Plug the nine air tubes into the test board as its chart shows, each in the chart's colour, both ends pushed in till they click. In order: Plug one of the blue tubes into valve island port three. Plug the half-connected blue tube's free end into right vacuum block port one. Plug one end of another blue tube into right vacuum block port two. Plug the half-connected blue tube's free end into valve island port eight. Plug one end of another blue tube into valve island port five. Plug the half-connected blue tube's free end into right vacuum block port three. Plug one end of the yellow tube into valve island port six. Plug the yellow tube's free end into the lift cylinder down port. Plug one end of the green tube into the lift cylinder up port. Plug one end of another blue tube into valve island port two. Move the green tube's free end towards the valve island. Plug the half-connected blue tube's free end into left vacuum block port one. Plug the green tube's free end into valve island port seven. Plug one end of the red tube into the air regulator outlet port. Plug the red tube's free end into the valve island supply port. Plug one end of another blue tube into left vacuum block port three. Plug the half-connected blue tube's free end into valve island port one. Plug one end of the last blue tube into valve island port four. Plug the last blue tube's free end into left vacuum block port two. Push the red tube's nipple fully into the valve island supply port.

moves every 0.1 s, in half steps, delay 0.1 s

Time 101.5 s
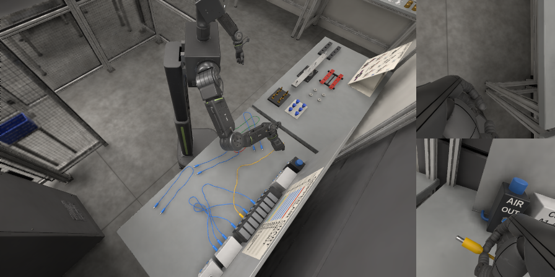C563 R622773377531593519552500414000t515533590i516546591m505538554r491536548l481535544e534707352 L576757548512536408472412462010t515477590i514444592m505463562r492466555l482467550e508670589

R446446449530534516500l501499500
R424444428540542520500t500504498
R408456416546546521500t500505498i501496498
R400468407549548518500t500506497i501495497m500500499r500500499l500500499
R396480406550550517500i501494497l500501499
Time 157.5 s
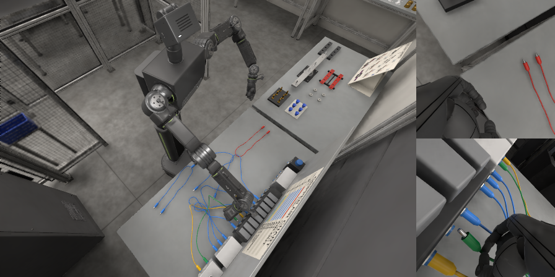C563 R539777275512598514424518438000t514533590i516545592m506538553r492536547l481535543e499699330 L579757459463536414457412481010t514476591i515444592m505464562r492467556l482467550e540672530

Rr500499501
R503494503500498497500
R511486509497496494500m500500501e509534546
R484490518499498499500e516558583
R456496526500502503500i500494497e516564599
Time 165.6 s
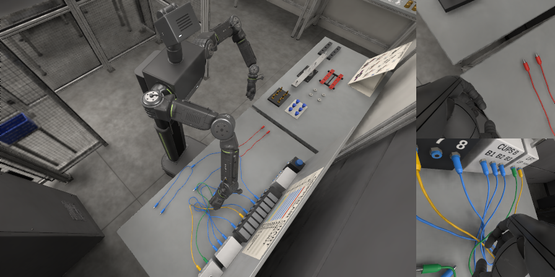C563 R517767292483591536463528411010t514523590i515555592m506536563r492534555l482533550e519665347 L579757459463536414457412481010t514476591i515444592m505464562r492467556l482467550e540672530

R480462502531520493500e472460445
R471470513528514477500e477454459
R462476524524510464500e479444471
R456484529522508459500e477448472
R453486529521506454500e475454469
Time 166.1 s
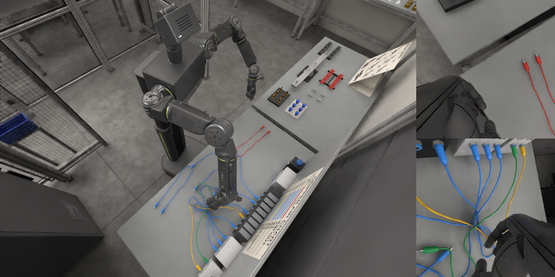C563 R514759294494582557455549425010t514523590i515555592m506536563r492534555l482533550e514656337 L579757459463536414457412481010t514476591i515444592m505464562r492467556l482467550e540672530

R453488529519506453500e471462465
R452490527519506453500e464468457
R453492529521506451500e457482447
R452494530521506451500e455492444
R453496532521506451500e450498442
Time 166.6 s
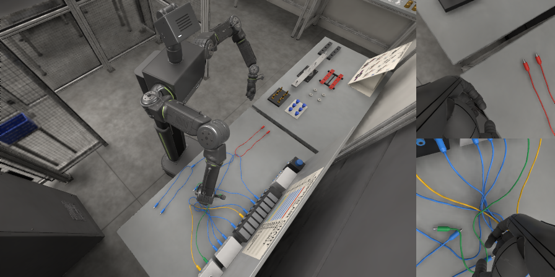C563 R506756301522570568471571436010t514523590i515555592m506536563r492534555l482533550e507648329 L579757459463536414457412481010t514476591i515444592m505464562r492467556l482467550e540672530

R453498532521506451500e449514441
R453502532521506451500e445524439
R455510530521506451500e453550445
R460516528521506454500e461564454
R472514517514504468500
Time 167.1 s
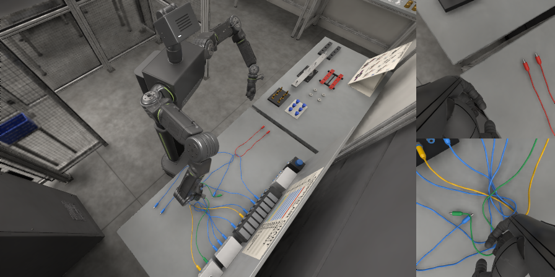C563 R498756308545548575496585448010t514523590i515555592m506536563r492534555l482533550e497650317 L579757459463536414457412481010t514476591i515444592m505464562r492467556l482467550e540672530

hold
hold
hold
hold
hold
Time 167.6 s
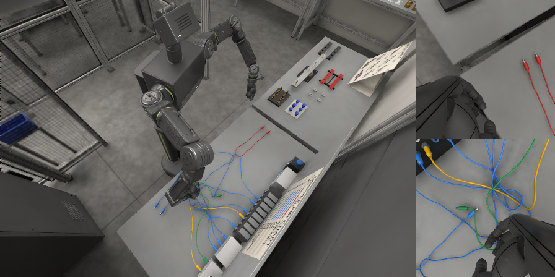C563 R495757310553536577507588454010t514523590i515555592m506536563r492534555l482533550e494657313 L579757459463536414457412481010t514476591i515444592m505464562r492467556l482467550e540672530

R494500500
R487504498498498504500
R472510499497494508500e507514505
R451518496492488515500e515524511
R430524494490480522500e523540517
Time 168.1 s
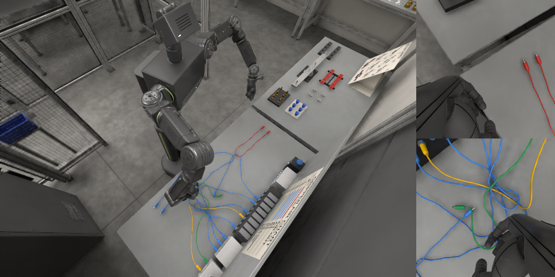C563 R492758310550539577505588453010t514523590i515555592m506536563r492534555l482533550e494657313 L579757459463536414457412481010t514476591i515444592m505464562r492467556l482467550e540672530

R410528490487472531500e530550524
R390528486485464538500e534566531
R375526481485456543500e536580540
R365516476485448549500e539594551
R363506471486436553500e538604563
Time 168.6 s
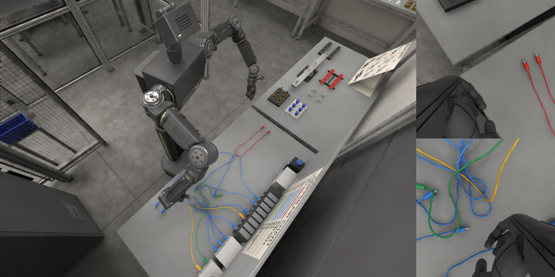C563 R471764307521554581497584445010t514523590i515555592m506536563r492534555l482533550e499668318 L579757459463536414457412481010t514476591i515444592m505464562r492467556l482467550e540672530

R369494465490426558500e533612572
R382482459494416562500e527624589
R404474457500406562500e519632604
R434472457508396563500e507638624
R468476462515390562500e492638637
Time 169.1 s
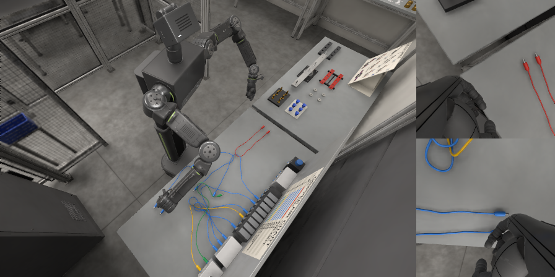C563 R445762299455554571496579438010t514523590i515555592m506536563r492534555l482533550e506691333 L579757459463536414457412481010t514476591i515444592m505464562r492467556l482467550e540672530

R498490464513394547500e469634639
R518508460502408517500e447624618
R531520453492420488500e429610591
R547526447486422467500e416598574
R565518444474430456500e403590563
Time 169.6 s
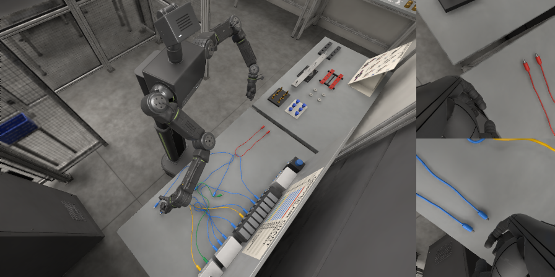C563 R444760289412540525520580444010t514523590i515555592m506536563r492534555l482533550e499717357 L579757459463536414457412481010t514476591i515444592m505464562r492467556l482467550e540672530

R574492441450464445500e390584551
R575462446430508431500e381574535
R581442456425538417500e376564524
R593436475435550408500e376552518
R598438495450550403500e383540514
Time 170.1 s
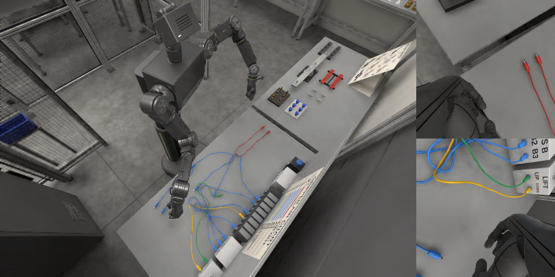C563 R460757277434575494550537421010t514523590i515555592m506536563r492534555l482533550e478733367 L579757459463536414457412481010t514476591i515444592m505464562r492467556l482467550e540672530

R594442509462552402500e392530512
R591436517472548401500e392522503
R597412523481520401500e376516483
R606390539486480413500e362506461
R610380571494442427500e355492445
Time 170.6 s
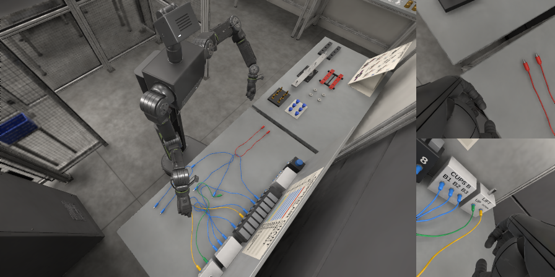C563 R481743278491598483531487406010t514523590i515555592m506536563r492534555l482533550e456739368 L579757459463536414457412481010t514476591i515444592m505464562r492467556l482467550e540672530

R609388612503418444500e357478438
R599406654515406457500e363466435
R575442672528412469500e361450429
R538496638545444481500e355432423
R503550578555484496500e357412419
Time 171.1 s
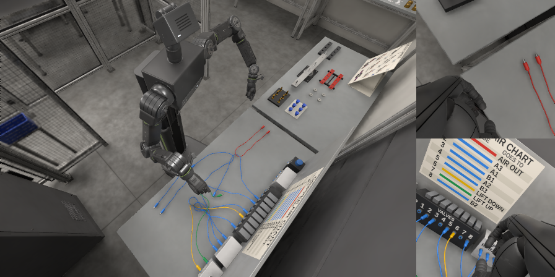C563 R503724303531595496568475431010t514523590i515555592m506536563r492534555l482533550e427735356 L579757459463536414457412481010t514476591i515444592m505464562r492467556l482467550e540672530

R476584524561516504500e371396417
R462596497559532511500e392390420
R457594488553538514500e415392424
R455586489546538515500e437396430
R457578491538536515500e455404438
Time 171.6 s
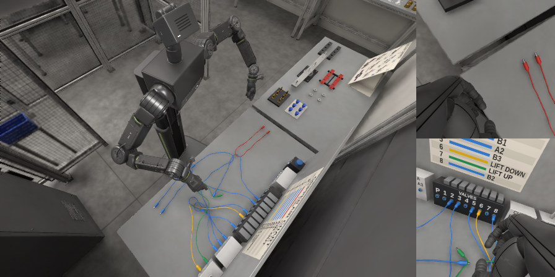C563 R498741310529591529560507420010t514523590i515555592m506536563r492534555l482533550e402716340 L579757459463536414457412481010t514476591i515444592m505464562r492467556l482467550e540672530

R458568492532532514500e469414445
R461558492525528513500e480426451
R464548493521524511500e489438458
R469538493517520509500e495450467
R478528496512516508500e498462474
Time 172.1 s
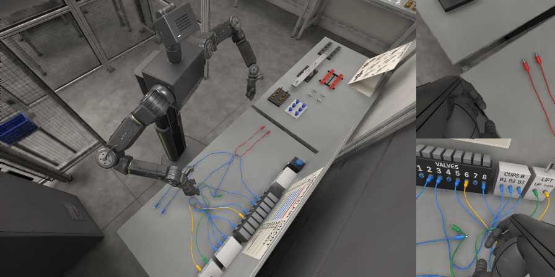C563 R491754308528586542540529413010t514523590i515555592m506536563r492534555l482533550e396699329 L579757459463536414457412481010t514476591i515444592m505464562r492467556l482467550e540672530

R485518498508510506500e500474482
Re502488490
R494502500501502501500
R496500501
hold
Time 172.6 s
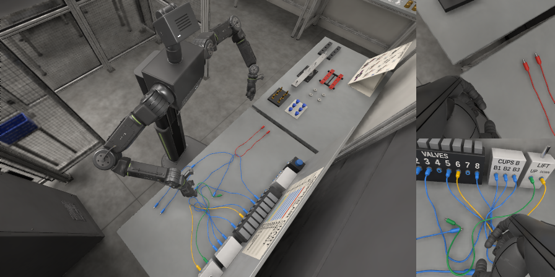C563 R488757308528585544534534412010t514523590i515555592m506536563r492534555l482533550e396694326 L579757459463536414457412481010t514476591i515444592m505464562r492467556l482467550e540672530

hold
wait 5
B500499498
B502494489
B504487475
R499502496 B505480461
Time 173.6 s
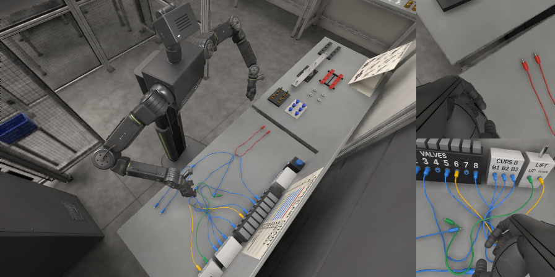C563 R486756307529585544533534412010t514523590i515555592m506536563r492534555l482533550e394694326 L579757457462536415457412482010t514476591i515444592m505464562r492467556l482467550e541672528

B507474449
B508468438
B509464431
B509463428
B509463428
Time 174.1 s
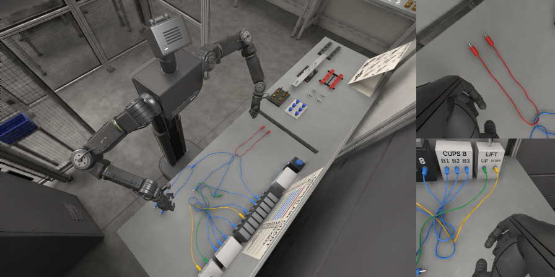C563 R457757288537585537514534407010t514523590i515555592m506536563r492534555l482533550e370694326 L578757417445536424454412491010t514476591i515444592m505464562r492467556l482467550e555672494

B508464430
B508467436
B507472446
B506478458
B504485471
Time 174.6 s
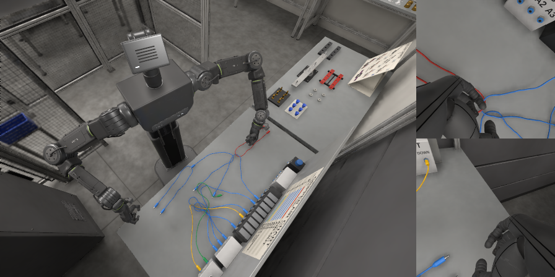C563 R416757275545585527491534407010t514523590i515555592m506536563r492534555l482533550e341694333 L564757369429536440453412502010t514476591i515444592m505464562r492467556l482467550e562672450

B502493485
hold
hold
hold
hold
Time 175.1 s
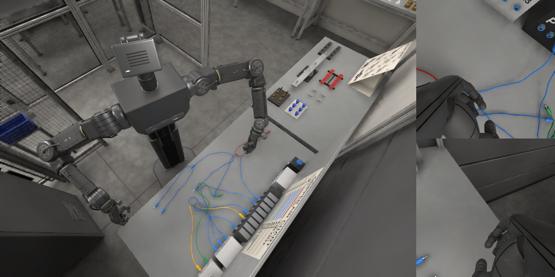C563 R407757274546585524486534407010t514523590i515555592m506536563r492534555l482533550e335694335 L561757360425536444454412505010t514476591i515444592m505464562r492467556l482467550e562672440

hold
hold
hold
hold
L484482482502508487500
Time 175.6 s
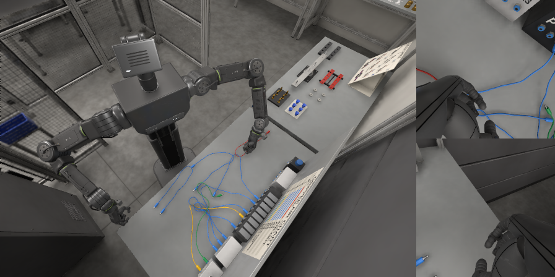C563 R407757273546585525486534407010t514523590i515555592m506536563r492534555l482533550e335694335 L560757360425536444453412505010t514476591i515444592m505464562r492467556l482467550e562672440

L464466460506516473500
L448462437507522464500
L437472425508524458500
L435490419505524455500
L436502418502522455500
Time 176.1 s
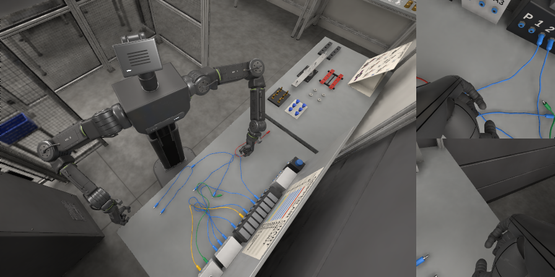C563 R407757274546585524486534407010t514523590i515555592m506536563r492534555l482533550e335694335 L553753352427550454440420507010t514476591i515444592m505464562r492467556l482467550e563674439

L438512416499522455500
L436518418499522455500
L435526419499522455500
L433530420498522456500
L434538425495524456500
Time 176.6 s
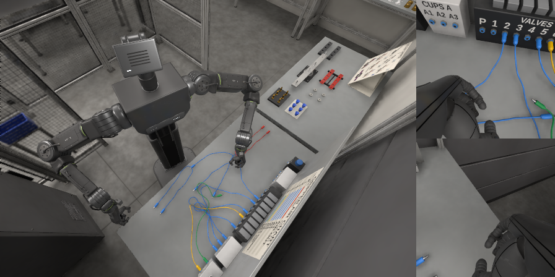C563 R407757273546585524486534407010t514523590i515555592m506536563r492534555l482533550e335694335 L541756336439572466421442518010t514476591i515444592m505464562r492467556l482467550e562691427

L436542426495524456500
L437550430492524456500e460580417
L440556433492524456500e456574419
L443564441489524456500e451568428
L449572446489524456500e446562438
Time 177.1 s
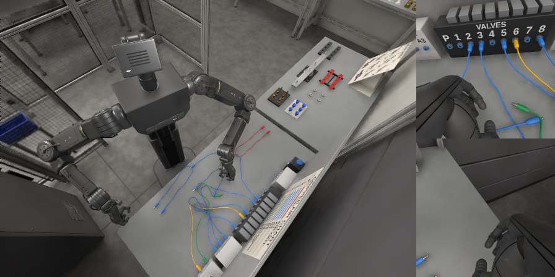C563 R407757273546585524486534407010t514523590i515555592m506536563r492534555l482533550e335694335 L529766320459587472411469534010t514476591i515444592m505464562r492467556l482467550e556708410

L455582457488524457500e444558451
L462584467488524460500e445552460
L474564480490518471500
L486538494
hold
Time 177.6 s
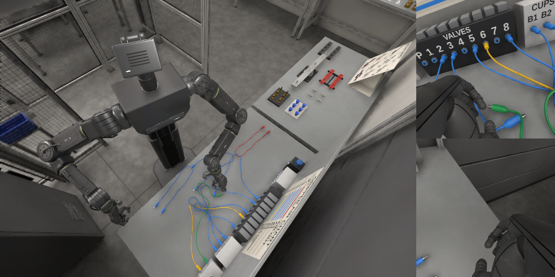C563 R407757273546585525486534407010t514523590i515555592m506536563r492534555l482533550e335694335 L521781310480593470413497549010t514476591i515444592m505464562r492467556l482467550e545719399

hold
hold
hold
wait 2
L501500504
hold
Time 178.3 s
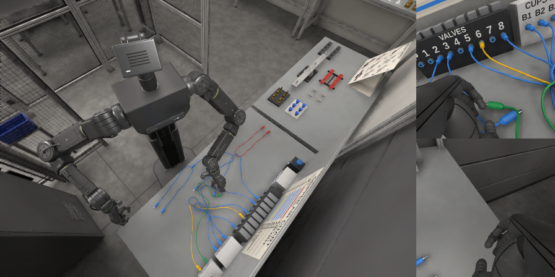C563 R407757273546585525486534407010t514523590i515555592m506536563r492534555l482533550e335694335 L520783310482593469414500551010t514476591i515444592m505464562r492467556l482467550e544721399

L503500503
L503500503
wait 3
L494514497i500501500
L489530491500498500500t500497499i500503499m500500499r500500499l500500499
L488538489t500498500i500502500m500499500r500499500l500501500
L490538492t500498499i500502499
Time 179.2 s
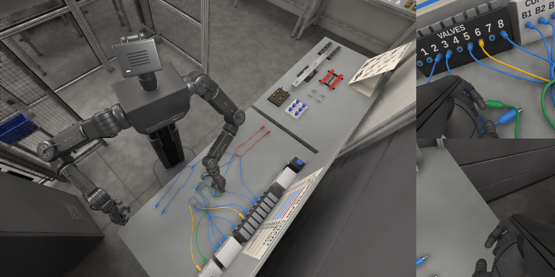C563 R407757273546585525486534407010t514523590i515555592m506536563r492534555l482533550e335694335 L520785310482593469414500551009t514476590i515445591m505464562r492467556l482467550e543721398

L494534497500498500500t501496498i501504498m500500499r500500498l501500499
L497528500t500501500i500501500m500500501r500501500l501500500
L499518501t500499500i500502500m500500499r500500499l500500499
Lt500501501i500499501m500500501r500500501l500500501
Lt500499500i500502500l500499500
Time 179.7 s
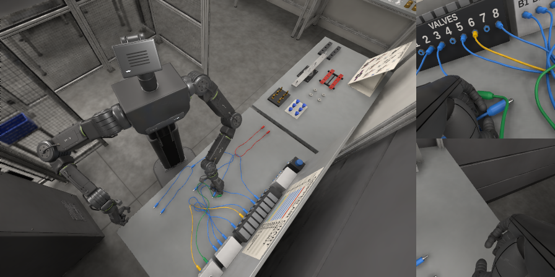C563 R407757273546585525486534407010t514523590i515555592m506536563r492534555l482533550e335694335 L518792308482593469413500550005t515474590i515448591m506463562r492467555l482467550e539724397

Lt501496499i501505499m500500498r500500498l500499498
Lt500493497i501508497
L503500503t500493497m500500497
L505490509t500494498i501505498m500500497r500500498l501500498
L510478518t500498500i500501500r500500498
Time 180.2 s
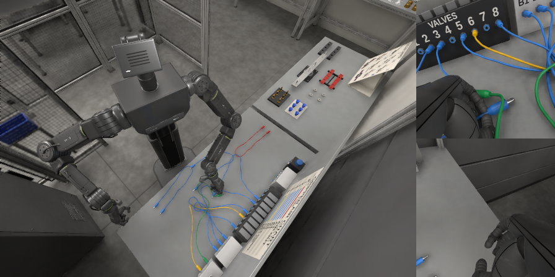C563 R407757273546585525486534407010t514523590i515555592m506536563r492534555l482533550e335695335 L518792308482593469413500550000t515468588i516454589m506463560r492466553l482466548e539724397

L517470531t500500501i500500501m500500497r500500498l500500498e527480524
L521466541t500499501i500501501r500500498l500500498e535474533
L522454539m500500498
L518440532t500497499i500503499m500499498r500499498l500499499
L512424519t501495498i501504498l500499499
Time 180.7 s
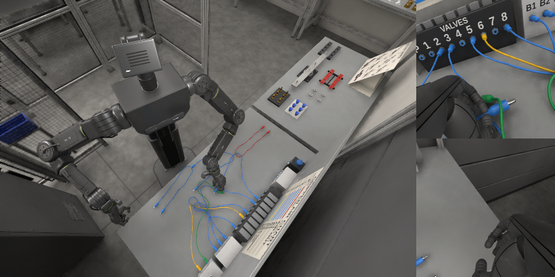C563 R407757273546585525486534407010t514523590i515555592m506536563r492534555l482533550e335694335 L521786314482593469413500550000t515468589i516454591m506463556r492466550l482466545e544721402

L504418510i501505498m500499498l500499499
L501436504t501494497i501506497r499499499l500499499
Lt501493497
L500486503i501507497r500499499l500500499
Lt501495498i501504498r500499499
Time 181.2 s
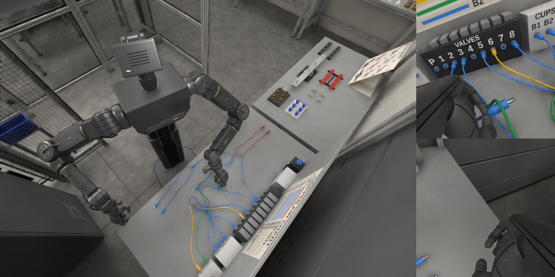C563 R407757273546585525486534407010t514523590i515555592m506536563r492534555l482533550e335694335 L523773316482593469413500550000t515467589i516455591m506462553r491465548l482465544e549716405

Lt500497499i500503499
hold
Lm500501501r500500501l500500501
hold
hold
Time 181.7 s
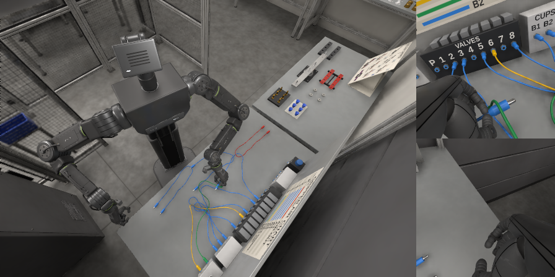C563 R407757273546585525486534407010t514523590i515555592m506536563r492534555l482533550e335694335 L523773316482593469413500550000t515468590i516455591m506462553r492464548l482465543e549716405

hold
Lm500500501
hold
Li501503498
hold
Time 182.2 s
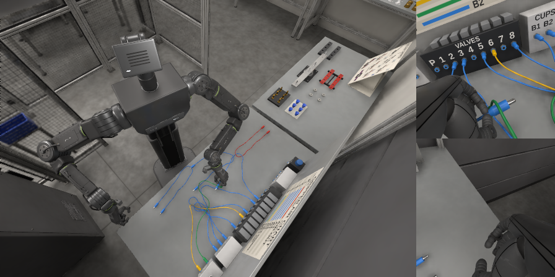C563 R407757273546585525486534407010t514523590i515555592m506536563r492534555l482533550e335694335 L523773316482593469413500550000t515468590i516455591m506463555r492464548l481465544e549716405

hold
hold
L523480514504486507500
L547462525508472515500e526472517
L569456537507462520500e534460529
